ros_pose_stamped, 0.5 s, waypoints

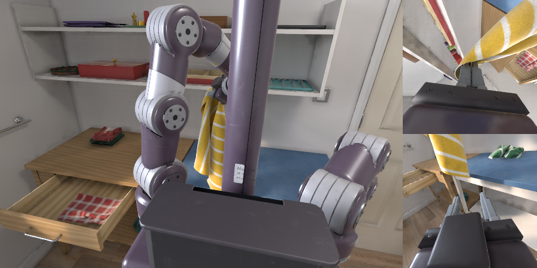R 329 -114 856, 72 68 -15, 69 -73 2, 47. L 457 136 1326, 72 58 -38, -61 27 -75, 7. Base. Camera -353 -7 1537, 88 20 -42, 23 -97 1
right_pose: {position: {x: 0.3289, y: -0.1138, z: 0.8559}, orientation: {x: -0.703, y: -0.286, z: -0.607, w: 0.234}}
right_gripper: {position: 0.0471}
left_pose: {position: {x: 0.4572, y: 0.1361, z: 1.3264}, orientation: {x: -0.602, y: 0.574, z: -0.072, w: 0.551}}
left_gripper: {position: 0.0065}
base: {forward: 0.0000, left: 0.0000, turn_left: 0.000}

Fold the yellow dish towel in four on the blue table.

right_pose: {position: {x: 0.3243, y: -0.1035, z: 0.8659}, orientation: {x: -0.701, y: -0.280, z: -0.613, w: 0.233}}
left_pose: {position: {x: 0.4435, y: 0.1448, z: 1.3261}, orientation: {x: -0.702, y: 0.484, z: 0.005, w: 0.522}}
left_gripper: {position: 0.0068}
